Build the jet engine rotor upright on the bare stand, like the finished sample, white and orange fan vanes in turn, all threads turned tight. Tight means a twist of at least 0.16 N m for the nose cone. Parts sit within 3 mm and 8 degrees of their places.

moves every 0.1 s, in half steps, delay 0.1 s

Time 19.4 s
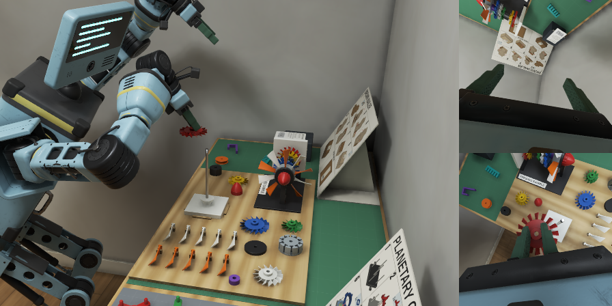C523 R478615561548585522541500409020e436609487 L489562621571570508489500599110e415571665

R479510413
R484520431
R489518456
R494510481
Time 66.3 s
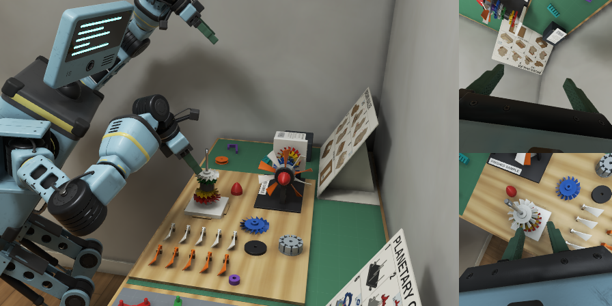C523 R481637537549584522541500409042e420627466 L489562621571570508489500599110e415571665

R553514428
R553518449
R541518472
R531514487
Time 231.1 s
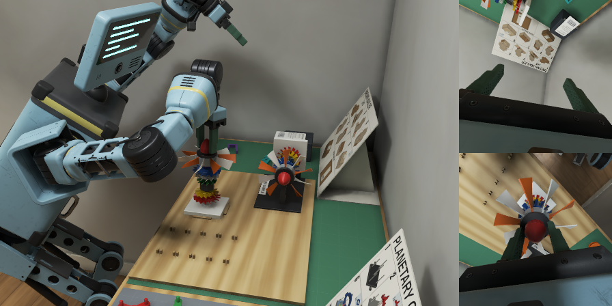C523 R487628550500600500434500575043e459604486 L511562616571570508489500599110e437572660

R500500500500518500460
R500500500500538500460
R500500500500570500500
R500500500500598500500e491484495
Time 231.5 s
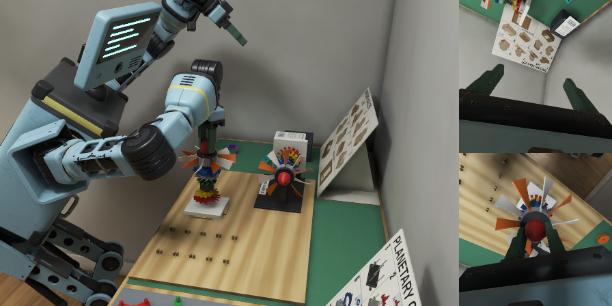C523 R487628550500600500450500587034e458602486 L511562616571570508489500599110e438572660

R500500500500610500500
R500500500500612500500
R500500500499612502500e488480496
R500500500499614502500
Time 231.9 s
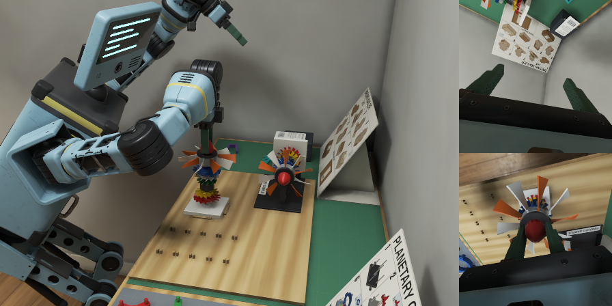C523 R487628550500600500528500596034e456599485 L511562616571570508489500599110e438572660

R500500500500614500500
R500500500500614500500e491482500
R499500502499614502500
R499500502500614500500e487478498
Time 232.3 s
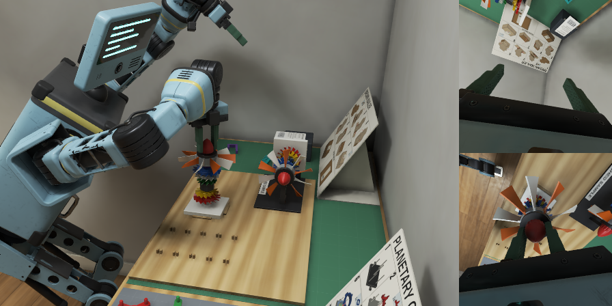C523 R487628550500600500590500543034e454595484 L511562616571570508489500599110e438572660

R499500502502612501500
R500500500501612503500
R499500502501614503500e488480501
R499500502499614502500
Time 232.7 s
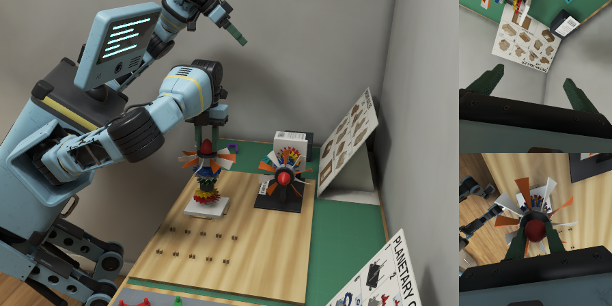C523 R487628550500600500593500462034e452591484 L511562616571570508489500599110e438572660

R499500502499614502500
R499500502502614501500e487478503
R500500500502612501500
R499500502502612501500
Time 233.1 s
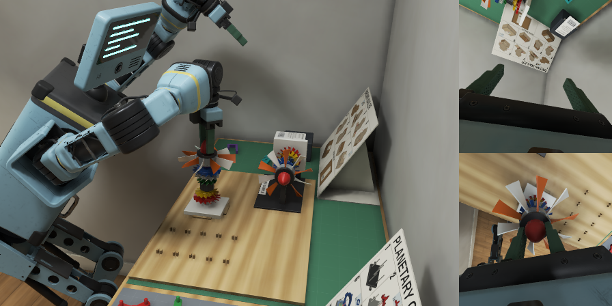C523 R487628550501600500533499406034e449586485 L511562616571570508489500599110e438572660

R499500502502612501500e487478504
R499500502502614501500
R499500502502614501500e496494503
R500500500502608501500
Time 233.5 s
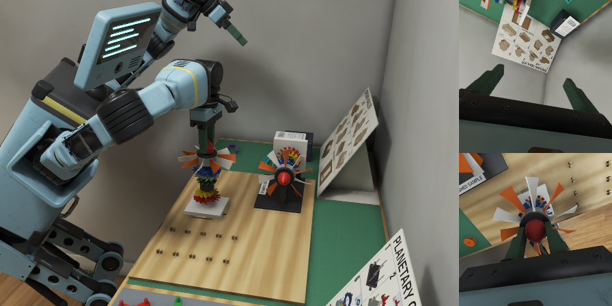C523 R487628550500600499453500412034e447582486 L511562616571570508489500599110e438572660

R500500500500486500500e500500500
hold
hold
hold
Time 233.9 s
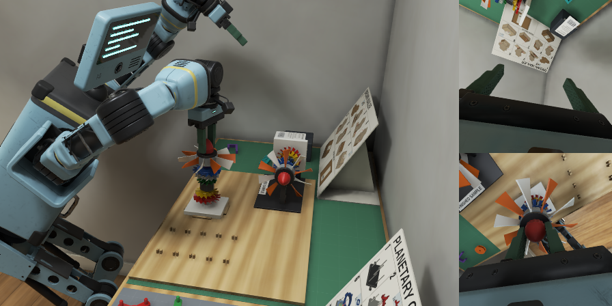C523 R487628550500600500448500414034e446582486 L511562616571570508489500599110e438572660

hold
R500500500500506500500
R500500500500514500500
R500500500500518500500e504506500
R500500500500516500500
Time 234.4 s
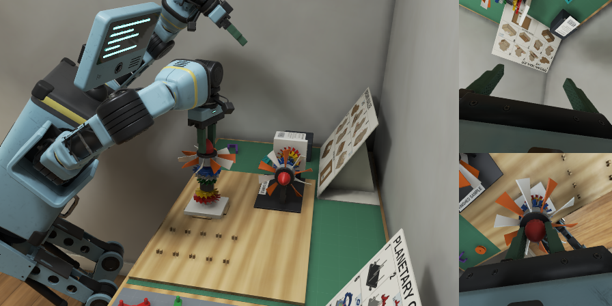C523 R487628550500600500445500416034e446582486 L511562616571570508489500599110e438572660

R500500500500510500500
hold
hold
R500500500500502500522
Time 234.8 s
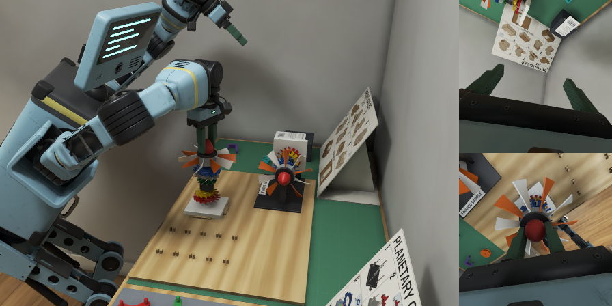C523 R487628550501600500440500420034e447582486 L511562616571570508489500599110e438572660

hold
hold
hold
hold
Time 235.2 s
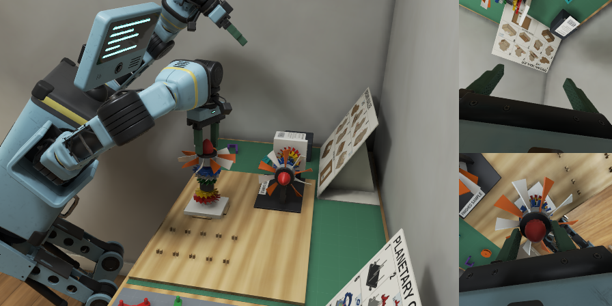C523 R487628550500600500439500421056e447582486 L511562616571570508489500599110e438572660

hold
R500492500e506506501
R500478500e511512501
R501456498e511510505
R500434500e512504513
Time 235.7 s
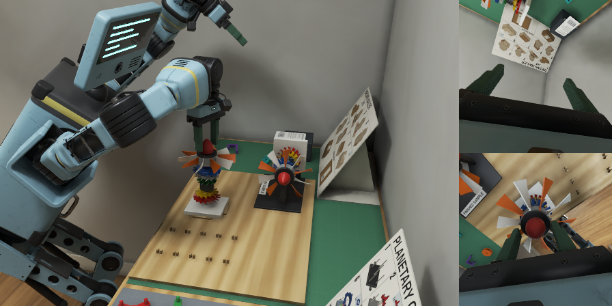C523 R487623550501600500439500421056e448584486 L511562616571570508489500599110e438572660

R500418500e514500521
R500414500e509488527
R500426500
R499446502
